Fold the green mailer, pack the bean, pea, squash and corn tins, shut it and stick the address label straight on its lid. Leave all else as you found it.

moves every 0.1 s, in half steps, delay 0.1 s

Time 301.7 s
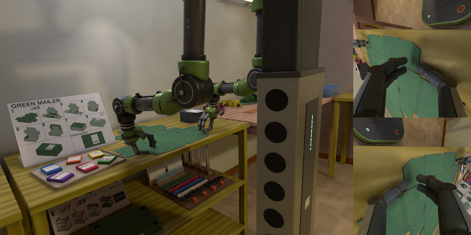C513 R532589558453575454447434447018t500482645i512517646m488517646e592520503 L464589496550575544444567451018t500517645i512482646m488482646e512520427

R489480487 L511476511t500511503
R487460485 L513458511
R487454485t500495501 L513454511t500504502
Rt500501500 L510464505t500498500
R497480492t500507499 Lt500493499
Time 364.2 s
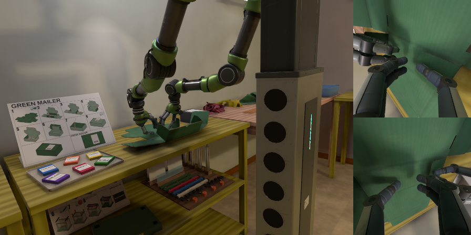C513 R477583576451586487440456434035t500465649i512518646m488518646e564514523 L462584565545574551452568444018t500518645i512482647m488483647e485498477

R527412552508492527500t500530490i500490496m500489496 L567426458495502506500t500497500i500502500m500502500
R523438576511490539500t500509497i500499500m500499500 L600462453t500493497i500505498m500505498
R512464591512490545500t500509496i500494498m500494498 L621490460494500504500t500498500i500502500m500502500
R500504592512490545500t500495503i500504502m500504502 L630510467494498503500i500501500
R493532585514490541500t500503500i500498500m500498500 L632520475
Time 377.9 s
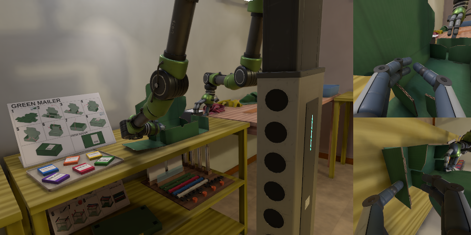C513 R527572584443566451450425457038t500472646i512529646m488526646e583517525 L471574546519508598595524480003t500510646i512491646m488490647e493515446

R439490449498500500500t500494499i500502500m500505500
R440500451502500498500t500494500i500503500m500505500
R444508455507500493500t500495500i500504500m500505500
R448516460511500487500m500503500
R455522464515500483500
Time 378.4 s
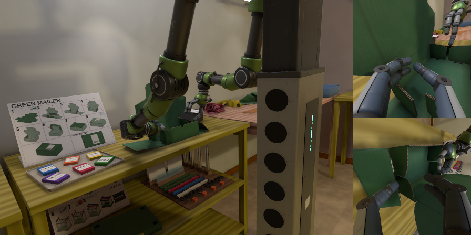C513 R515571574444568453448427456054t500462645i512533646m488533646e582518519 L471574546519508598595524480002t500510646i512491646m488491647e493515446

R463526469516500481500 Lt500500499
R474522480513500485500t500500501
hold
Rt500501500 Lt500501500
Rt500501500 Lm500502499
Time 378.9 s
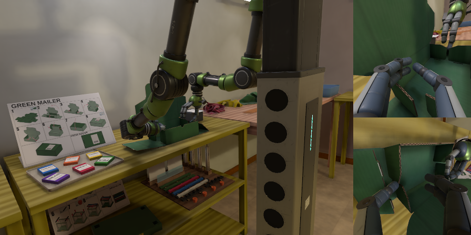C513 R511574570451577458441436450054t500463645i512534646m488534646e581518517 L471574546519508598595524480001t500509645i512491646m488491647e493515446

R496504498t500501500 Lt500502501
Rt500501500
R497504494t500502500i500498500m500498500 Lt500502501m500501499
R499506486t500506500i500496500m500496500 L508516495
R496506476 L508514495
R491506471 L508512495
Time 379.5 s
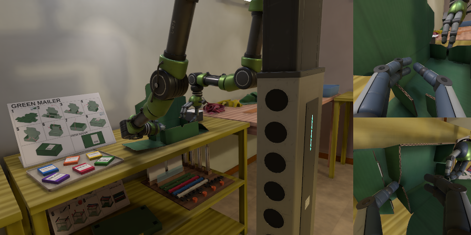C513 R511574569452577459441437450051t500463645i512531646m488531646e582519516 L471574546519508598595524480003t500511645i512491646m488491646e493515446

R487506471t500503500i500502500m500502500 Lm500501500
R488506477 L506512496
R497488492494500504500t500504500
R513456511491500509500
R527424530487500513500t500508500
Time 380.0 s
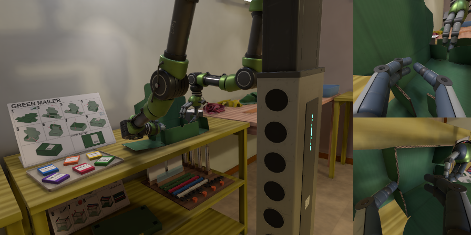C513 R510573567451577459442436450055t500460645i512533646m488532646e582519515 L471573546519507598595525480003t500511645i512491646m488490646e493515446

R534398545485500517500t500509500 Lt500500501
R551404560483500517500t500502500
R573428578481498518500t500499500 Lm500502500
R594460592483498517500t500497500
R607488597483500517500t500498500
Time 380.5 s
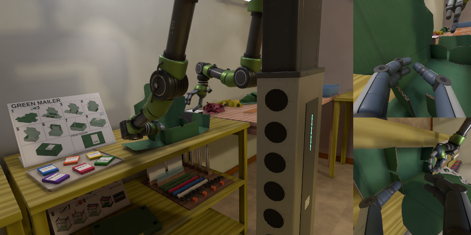C513 R521556579443565450450424458049t500467645i512533646m488533646e582518523 L470573546519507598595525480003t500511646i512491646m488490647e493515446

R593502582489500513500 Lt500500499
R561506553
hold
hold
R500500500500500500500 Lt500501500m500502499
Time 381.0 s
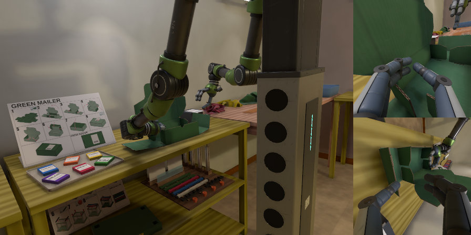C513 R534556590439559447455419462049t500466645i512533646m488533646e584516530 L471573546519507598595525480002t500510645i512491646m488490647e493515446

hold
hold
R526534518502502498500 L506514496510500499500t500501500
R551568532502504496500 L506516496508498495500
R562600541504504496500
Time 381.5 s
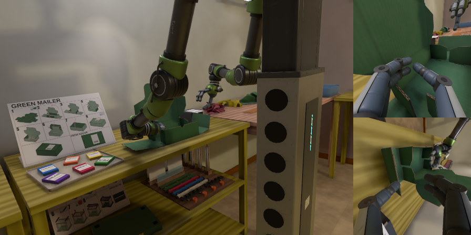C513 R537560592439559448454420462050t500466645i512533646m488533646e585516531 L470574546519507598595523480002t500510645i512491646m488491646e493515446

R553616538504502496500
R528616518505502494500
R500606496507500491500
R470574472505500494500 Lt500501501m500501500
R450540458502500500500
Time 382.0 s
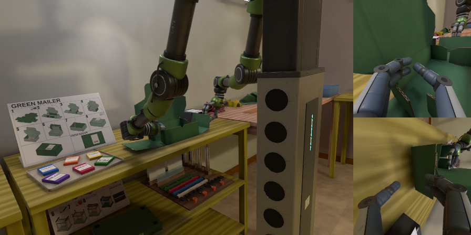C513 R542581595441563450451422460050t500466645i512533646m488533646e585515533 L471574546518507598596522481002t500511645i512491646m488491646e493515446

R439502449493502511500
R437478445484502519500 Lm500501500
R435462447485500517500
R437460447
R437464447498500502500 Lt500501500
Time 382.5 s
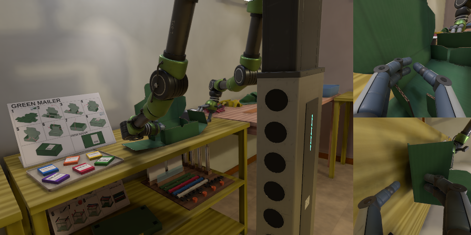C513 R529578584435554446458416466049t500466645i512533646m488532646e584517528 L470574546518507598596522481003t500511646i512491646m488491647e493515446

R437468447504500496500
R439476447507500491500m500501500
R442482451513500487500
R446490454516500481500
R450496458520500476500 Lt500501499
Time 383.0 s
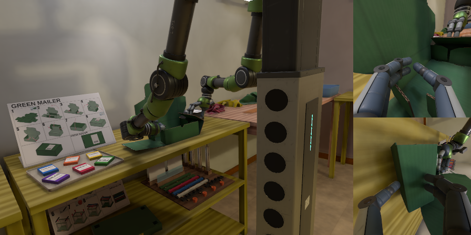C513 R517573574439562450452421461050t500466645i512533646m488533646e583518520 L470574546518507598596522481003t500511646i512491646m488491647e493515446

R455504464522500474500
R461508467522500474500
R472508478516500481500
R485504487 Lt500501501
hold
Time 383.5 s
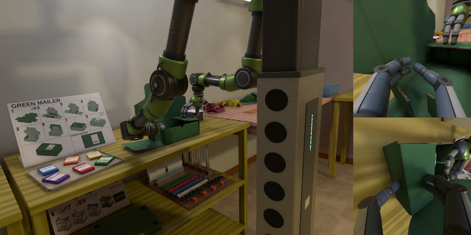C513 R511574569450576459441435452051t500466645i512533646m488533646e582519516 L470574546518507598596522481002t500510645i512491646m488491647e493515446

hold
hold
R496510496507500489500 L507516493m500500499
R494516495516500481500t500506499i500496499m500496499 L507518493
R494522497524500472500
R494524499527500468500i500496500m500496500
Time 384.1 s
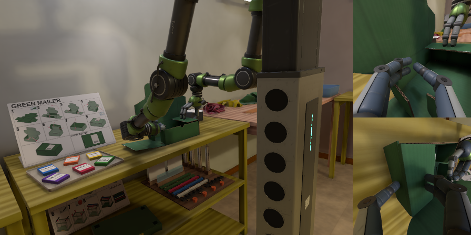C513 R511575569454580462438440449049t500466645i512533646m488533646e581519516 L470574546518507598596522481002t500510645i512491646m488491646e493515446

R496526498527500468500m500496500 Lm500501500
R498528500527500468500t500503500i500495500m500495500
R500528502527500468500t500503500
R500528502526500470500t500503500m500497500 Lm500501500
R500528504524500472500t500503500i500497500m500497500 L508518495
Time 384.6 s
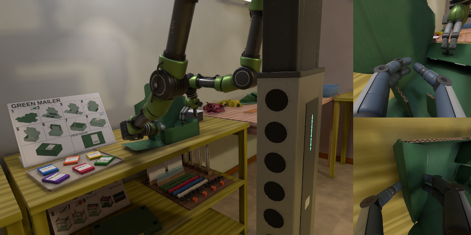C513 R511581569475595480427468440038t500473644i512528646m488528646e578518515 L470574546518507598596522481003t500510645i512491646m488490646e493515446

R500526504518500476500t500503500i500497500m500497500 Lm500502501
R504524506511500487500i500496500m500497500
R504518506t500502500m500496500
Rt500503500i500496500m500496500
Rt500504500i500496500m500496500
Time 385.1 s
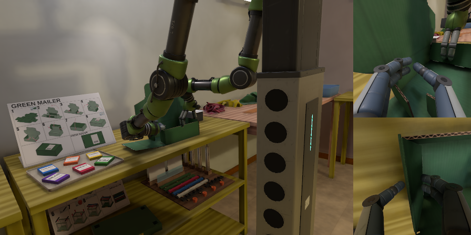C513 R512585569486598489424482437031t500476644i512525646m488525646e576518515 L470574546518507598596522481003t500510645i512491646m488490648e493515446

R500504502t500505499i500495499m500495499 Lm500502499
R498502502t500505499i500494499m500494499 L498502502500500500500
Rt500505499i500493499m500493499 Lm500503498
R500500502t500506498i500492499m500492499
Rt500507498i500492499m500492499
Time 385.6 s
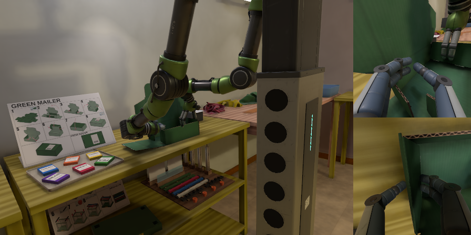C513 R511585569486598489424482437025t500480644i512522646m488523646e576518515 L470574546518509598596522481003t500511646i512491646m488491647e494515445

Rt500508497i500492498m500492498
Rt500509497i500492498m500491498 L504502498m500499500
Rt500510497i500491498 Lm500498501
R502502500498500502500t500511496i500490497m500490497 L506504497m500497501
R504504500495498506500t500512496i500490497m500490497 L511506491t500499500
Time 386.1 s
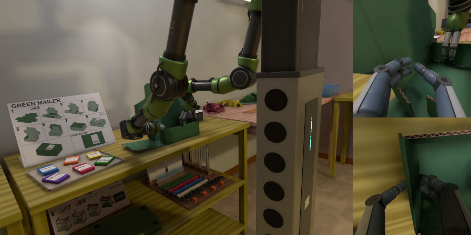C513 R511585570486598489424483437022t500481644i512520646m488520646e576518515 L470573546517508598596522481002t500511646i512491646m488493645e494515445

R508506499491498511500t500512496i500489497m500489497 L517508487m500497501
R510508501482498520500t500513495i500489496m500488496
R512510503476498528500t500513495i500487496m500487496
R510510503473498532500 Lt500501501
R508508503476500530500t500511497i500485495m500485495
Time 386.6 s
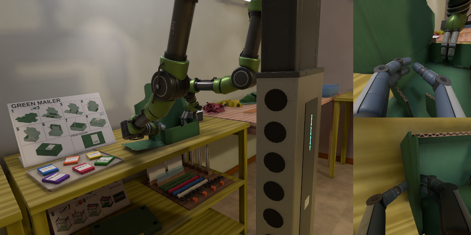C513 R512586570477596481427470439017t500486642i512520646m488520646e578518515 L471574546517508598596522481002t500509645i512491646m488489647e495516444

R506506501480500524500i500484494m500484494 Lt500502501m500502500
R504504500487500515500i500483493m500483493 Lt500502500m500503500
R502502498493500509500
Rt500508498i500482492m500482492 Lm500504499
Lm500504498
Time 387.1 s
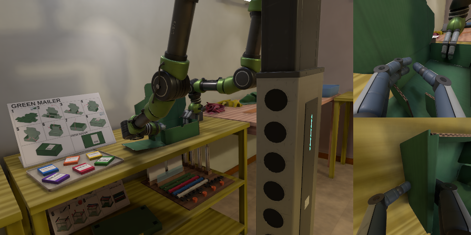C513 R513587571464588470433453443012t500490640i512519647m488519646e581519516 L471574546518508598596522481003t500510646i512491646m488488648e495516444

R500502496498500502500i500481491m500481491 Lm500505498
Rt500509497i500480491m500481491
Lt500501500
Rt500510498i500480491m500480491
hold
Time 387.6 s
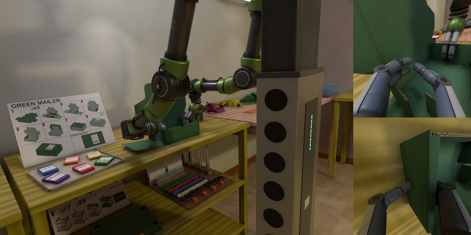C513 R513587571463588469433452443009t500491640i512516646m488516646e581519516 L471574546518508598596522481003t500510646i512491646m488490647e495516444

hold
hold
L505470492t500507500i500494500m500498499
L507438491502502502500t500502500i500499500m500502499
L515432493505510516500
